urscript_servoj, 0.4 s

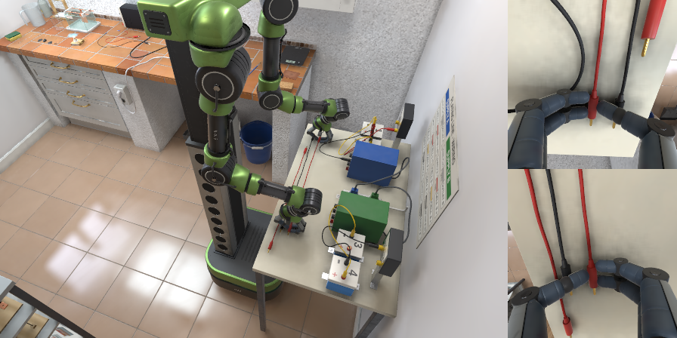R joints -9 -15 91 6 -114 8, 271 -181 0, 2 0 -100, 100 1 2, 8, tips 0 -13 128, 12 13 131, -12 13 131. L joints 27 -10 86 -19 -112 -29, 266 356 -1, -1 0 -100, -100 1 1, 9, tips 0 14 128, 12 -12 130, -12 -12 130. Torso joints 836. Base. Camera 418 -863 1180, -26 60 -76, 94 35 -4
servoj([-0.1514, -0.2628, 1.5805, 0.0983, -1.9917, 0.1446]) # right
rq_move(238) # right
set_thumb([0.000, -0.013, 0.128]) # right
set_index([0.012, 0.013, 0.131]) # right
set_middle([-0.012, 0.013, 0.131]) # right
servoj([0.4783, -0.1804, 1.5026, -0.3343, -1.9483, -0.5137]) # left
rq_move(237) # left
set_thumb([0.000, 0.014, 0.128]) # left
set_index([0.012, -0.012, 0.130]) # left
set_middle([-0.012, -0.012, 0.130]) # left
set_torso([0.836])
set_base([0.000, 0.000, 0.0000])

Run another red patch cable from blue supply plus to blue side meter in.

servoj([-0.1525, -0.2624, 1.5731, 0.0975, -1.9795, 0.1447]) # right
rq_move(255) # right
set_thumb([0.000, -0.001, 0.121]) # right
set_index([0.012, 0.002, 0.125]) # right
set_middle([-0.012, 0.003, 0.125]) # right
servoj([0.4782, -0.1797, 1.4944, -0.3318, -1.9395, -0.5112]) # left
rq_move(255) # left
set_thumb([0.000, 0.002, 0.121]) # left
set_index([0.012, -0.002, 0.125]) # left
set_middle([-0.012, -0.002, 0.125]) # left
set_torso([0.835])
set_base([0.000, 0.000, 0.0001])
